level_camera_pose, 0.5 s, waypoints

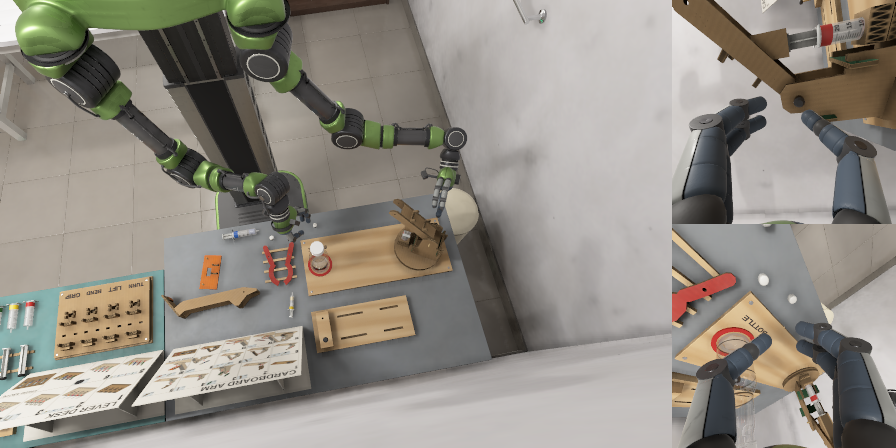R -126 1175 458, 37 91 18, 28 -30 91, 26, tips 0 -22 145, 12 21 146, -12 21 147. L 311 1117 493, -32 -4 -95, 23 97 -11, 38, tips 0 28 146, 12 -27 147, -12 -27 147. Base. Camera 2096, -1 93 37, 100 1 0
R469794364537591518528470591026t500500500i500500500m500500500 L578779373468496405523597489038t500500500i500500500m500500500 B500500500

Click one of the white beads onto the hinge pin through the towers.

R439812364500600500483500599026 Lt500499500
